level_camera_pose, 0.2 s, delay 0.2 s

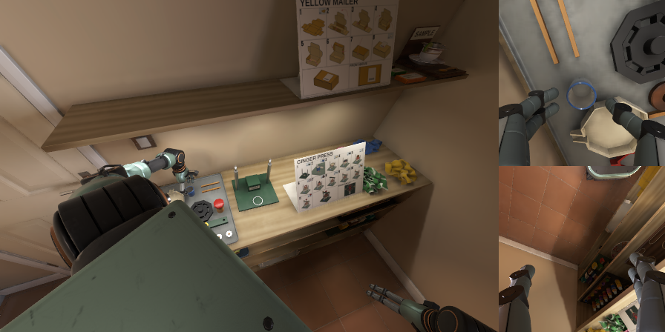R 447 669 18, 17 97 19, -75 0 66, 126, tips 0 -75 146, 12 74 147, -12 74 147. L -336 770 538, 1 100 0, -4 0 -100, 64, tips 0 41 145, 12 -40 146, -12 -40 146. Base. Head 41 48. Camera 1705, 0 74 67, 100 0 0
R612667254517597519425500566126t500500500i500500500m500500500 L416692385501600500496500400064t500500500i500500500m500500500 B500500500 E500500

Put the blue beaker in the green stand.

L416695385501600500496500400064 E499500
